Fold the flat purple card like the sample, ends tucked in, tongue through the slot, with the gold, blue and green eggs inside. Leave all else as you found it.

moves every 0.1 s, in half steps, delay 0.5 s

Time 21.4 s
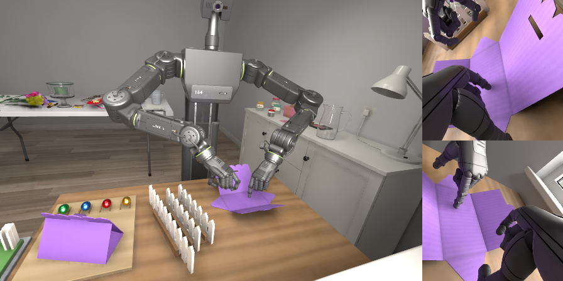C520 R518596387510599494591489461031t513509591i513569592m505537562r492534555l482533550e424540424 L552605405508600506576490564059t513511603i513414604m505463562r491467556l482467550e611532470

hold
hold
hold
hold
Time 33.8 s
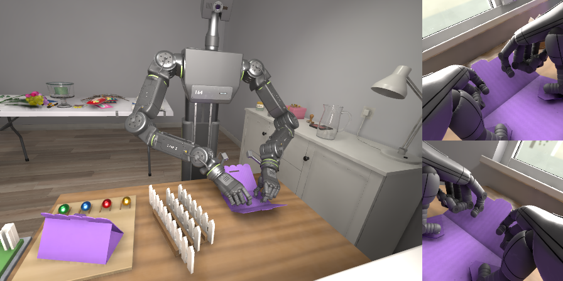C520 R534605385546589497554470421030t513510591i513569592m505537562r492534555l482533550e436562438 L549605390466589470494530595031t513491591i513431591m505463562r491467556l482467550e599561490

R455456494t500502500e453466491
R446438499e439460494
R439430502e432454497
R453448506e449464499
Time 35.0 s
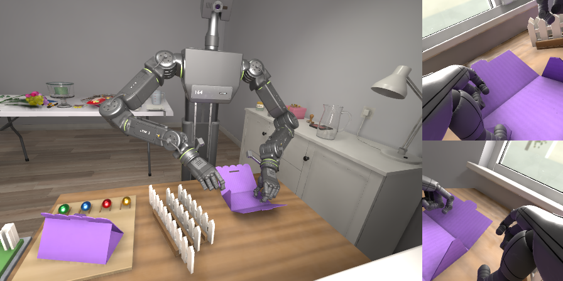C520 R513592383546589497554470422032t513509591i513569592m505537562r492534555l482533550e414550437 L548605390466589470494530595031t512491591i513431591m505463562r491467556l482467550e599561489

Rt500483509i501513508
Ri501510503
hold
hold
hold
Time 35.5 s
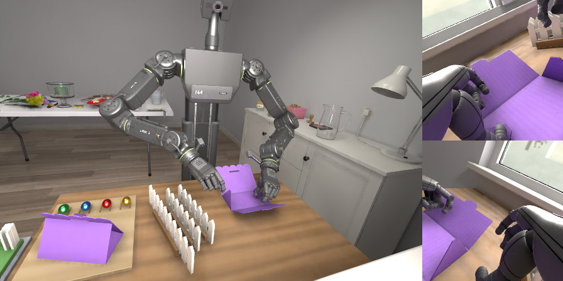C520 R513592383546589497554470422038t514505597i511576599m505537562r492534555l482533550e414550437 L548605390466589470494530595031t513491591i513431591m505463562r491467556l482467550e599561489

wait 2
R493474501494492505500t499508501i500490502
R484448500489484509500t499513501i500484502
R466434497485476516500t499514500i500484501
R451438495484470519500t500511500i500488500
R435448495483468520500t500511500i500489500
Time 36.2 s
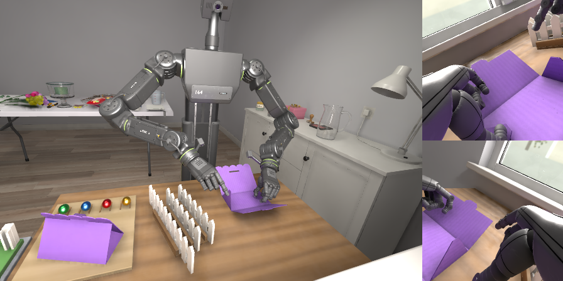C520 R513592383546589497554470422060t513490604i512589604m505537562r492534555l482533550e414550437 L548605390466589470494530595031t513491591i513431591m505463562r491467556l482467550e599561489

R425458493481466521500t500507500i500495500
R418468493481466521500t500505500i500495500
R417476492481466521500t500503500i500497500
R415484493481466521500t500503500
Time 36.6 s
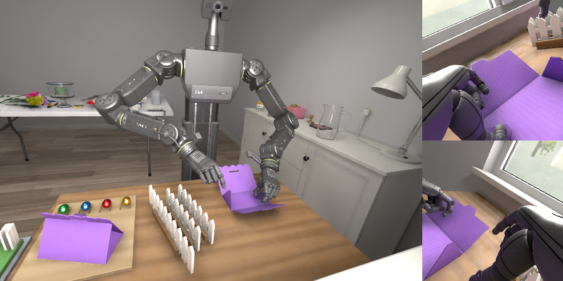C520 R510585383541591496562469428041t512502605i512575606m505537562r492534555l482533550e410544434 L548605390466589470494530595031t513491591i513431591m505463562r491467556l482467550e599561489

R415488493481466521500t500499500i500499500
R415494493481466521500t501507499i501492499m500500499r500500499
R415498493481466521500t500502500i500499500m499500500r500500501
R415504493481466521500t500505499i500496499m499500500r500500499 Lt501500500
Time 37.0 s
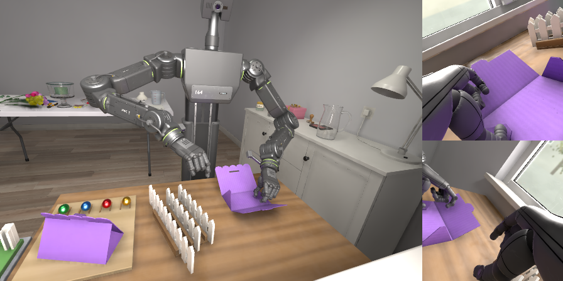C520 R497577381530595492579470446027t512511604i513566605m505537562r492534555l482533550e401528432 L548605390466589470494530595031t513491591i513431591m505463562r491467556l482467550e599561489

R414508495481466521500t500499500i500504500m500500501r500500501 Lt501500500
R415512493481466521500
R417518495481468521500
R418526493481468521500 Lt500501500
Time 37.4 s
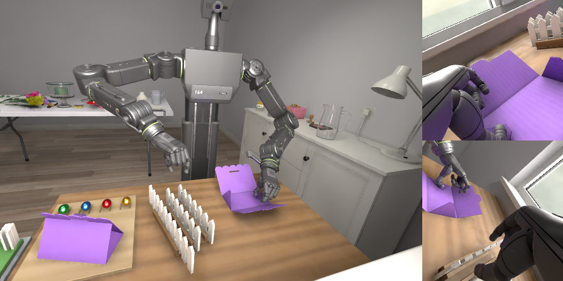C520 R481575380520597486591476467023t512513604i513562605m505537562r492534555l482533550e394520436 L548605390466589470494530595031t512491591i513431591m505463562r491467556l482467550e599561489

R421534494481466521500
R428546496481466521500e495498507
R439556497481468521500
R456562498484474519500
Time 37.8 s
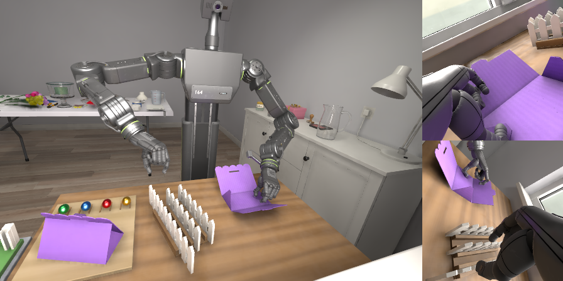C520 R465576378511597478598486490020t513516604i513562605m505536562r492534556l482533550e390518441 L548605390466589470494530595031t513491591i513431591m505463562r491467556l482467550e599561490

R474560501489480515500
R488540502
R496518501495496504500 Lt500501500
R498504501
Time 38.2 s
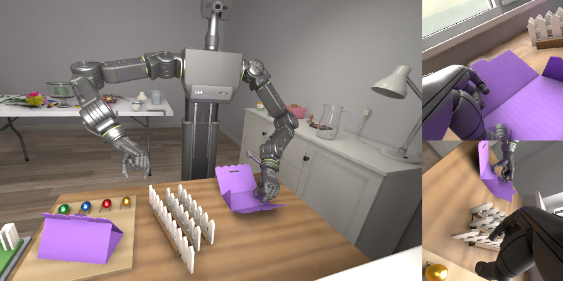C520 R451582377505595468599499511022t513516604i513563605m505537563r492534556l482533550e387518444 L548605390466589470494530595031t513491591i513431591m505463562r491467556l482467550e599561489

Lt499501500
hold
R500500500
R498512501500496500500
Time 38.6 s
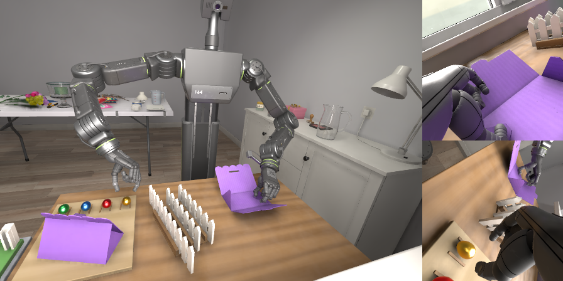C520 R445592376501592461597509524022t513516604i513563605m505537563r492534556l482533550e388520444 L548605390466589470494530595031t513491591i513431591m505463562r491467556l482467550e599561489

R497524503501494502500
R497534503501494502500
R500536503501494502500
R501528502 Lt500501500
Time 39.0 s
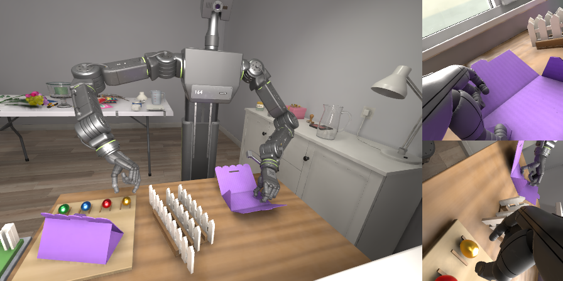C520 R444593376501592460597510524022t513516604i513563605m505537563r492534556l482533550e388521444 L548605390466589470494530595031t513491591i513431591m505463562r491467556l482467550e599561489

R501520502500498500500
R501510502
hold
R500500500
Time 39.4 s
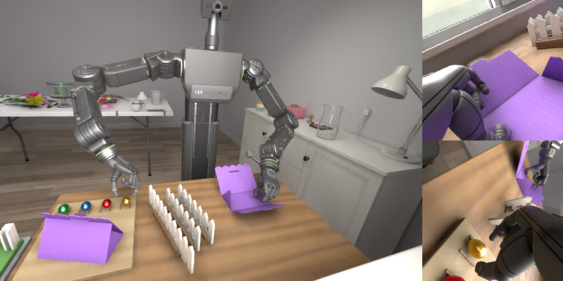C520 R444597376502592461596510527022t513516604i513563605m505537563r492534556l482533550e389522443 L548605390466589470494530595031t512491591i513431591m505463562r491467556l482467550e599561489

hold
hold
Rt500502500i500498500
R501502502t500505500i500496500 L501506502
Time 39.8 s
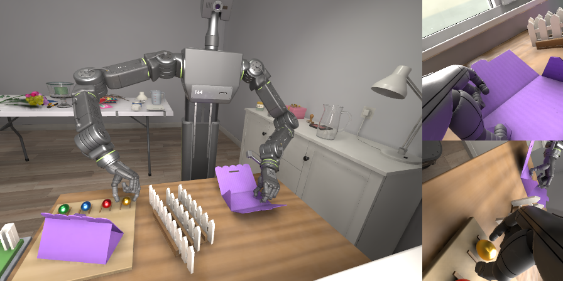C520 R444601376502592461595510529022t513516604i513563605m505537563r492534556l482533550e391525443 L548605390466589470494530595031t513491591i513431591m505463562r491467556l482467550e599561489

L512504508
Rt500504500i500496500 L526504512
Rt500503500i500496500 L537504519
R503492503t500503500 L544502523
R508464501502504499500t500503500i500496500 L545496528
R520434499502510496500t500503500 L546488526t499501500
R544414496502518493500t500501500i500499500r500500499 L542472525
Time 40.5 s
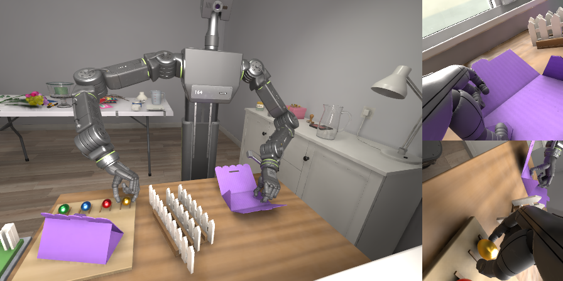C520 R444602376502592461595510529016t513520604i513560605m505537563r492534556l482533550e391525442 L549605390466589470494530595031t514490591i513431591m505463562r491467556l482467550e599561490

R570410496503524492500t500505499i500495499m500500498r500500498l501500499 L539458522500502500500t500499500
R594424493505528490500m500500497r500500497l501500498e513482476 L536454517502510496500
R611440495505528490500t500507498i500493498e526490462 L536460511505520490500
R619458498505530488500m500500497r500500498l500500498 L534466506507530486500
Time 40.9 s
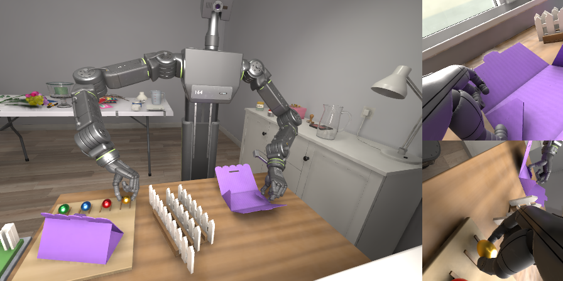C520 R444598376502592462596509527012t513522604i513557605m505537563r492534556l482533550e390524443 L557605394466589469494530595032t513492591i513431591m505463562r491467556l482467550e604558494

R626470503505530488500m500500497r500500498l500500498 L531466502508534485500
R627480510505530488500t500507499i501493499r500500498 L527464495509536482500e537400450
R628488514505530488500m500500497r500500498l500500498 L524464488509536482500e524402442
R628494517505532488500t501508498i502492498r500500498 L517466477509536482500e509422440
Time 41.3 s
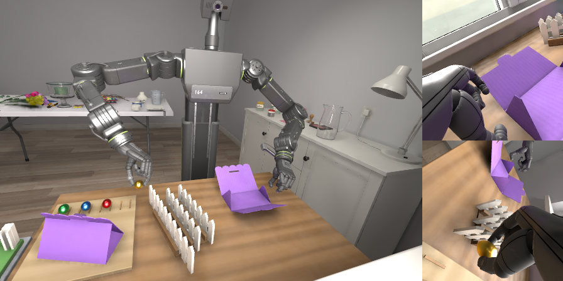C520 R457584375501593463599504513011t513523604i513556605m505537560r492534554l482533548e390520442 L564598397467590471497530595031t512491591i513431591m505463562r491467556l482467550e611552497

R626500519504532489500m500500497r500500498l500501498 L511470470509536482500e496444440
R624506523504532489500t501509498i501490498r500500498 L500474463509536482500e485468442
R624510528502530487500m500500498r500501498l500501498 L495480460509536482500e475486440
R622516532504530486500 L492486460509538482500e467498436
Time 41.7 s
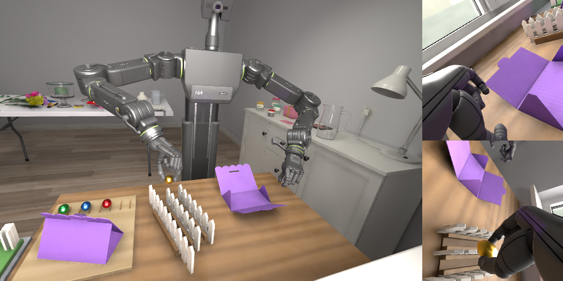C520 R483579376500594467600497492010t512523604i513556605m505537557r492534551l482533546e400521431 L569592397472595483523524594031t512491591i513431591m505463562r491467556l482467550e620531489

R621522537505530488500 L491490458509538482500e461502436
R616530540505532488500i502491497m500501499r500501499 L493492458507538484500e457504434
R607538543504530489500 L499496459507534484500
R586548537503526492500 L509498461505528485500
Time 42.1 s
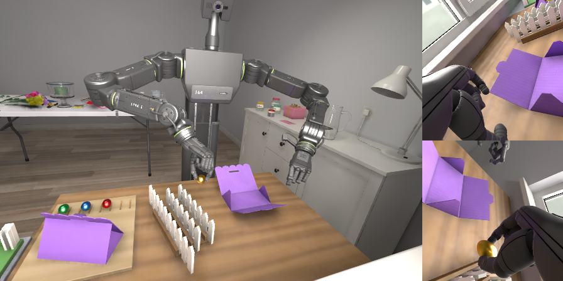C520 R503579379500595469597492475010t513524604i513555605m505537554r492534549l482534544e410526425 L571588392479598493543516589031t512491591i513431591m505463562r491467556l482467550e620524481

R562554529502520493500 L515500466504520489500
R532542520502512496500 L512500480502512493500
R511520509500506497500t501510498r499501499
hold
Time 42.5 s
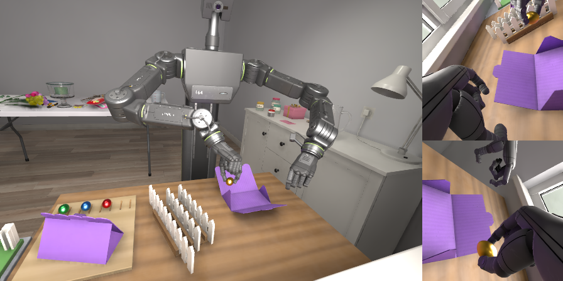C520 R527584386502596472588485455010t513523604i513555605m505537553r492535548l482535543e432541422 L571587383490599503566505575031t512491591i513431591m505463562r491467556l482467550e612524467

R497500503 L498498501
hold
hold
hold
